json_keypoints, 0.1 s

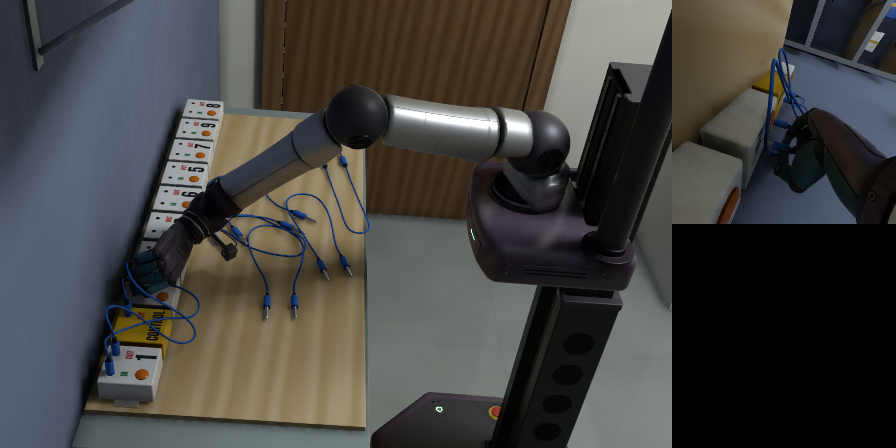R 765 162 89, 89 22 -39, -22 97 5, 1, tips 17 35 106, 18 57 108, 6 45 64, -10 43 56, -22 41 52. Base. Camera 439 1262 1111, -2 -79 -61, -100 -3 7
{"arm": {"points": [657.6, 135.8, 136.4, 766.9, 152.1, 88.5, 762.3, 172.6, 89.5], "thumb": [17.0, 34.8, 106.1], "index": [18.5, 56.7, 108.2], "middle": [6.3, 45.0, 63.5], "ring": [-9.8, 42.6, 56.5], "little": [-22.1, 41.5, 51.5]}, "base": [0.0, 0.0, 0.000]}

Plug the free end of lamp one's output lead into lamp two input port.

{"arm": {"points": [658.0, 135.9, 122.3, 767.2, 152.8, 74.4, 762.8, 172.3, 75.4], "thumb": [21.4, 60.8, 88.0], "index": [24.5, 33.2, 89.6], "middle": [6.3, 45.0, 63.1], "ring": [-9.8, 42.6, 55.7], "little": [-21.9, 42.1, 51.5]}, "base": [-0.2, -0.1, 0.000]}
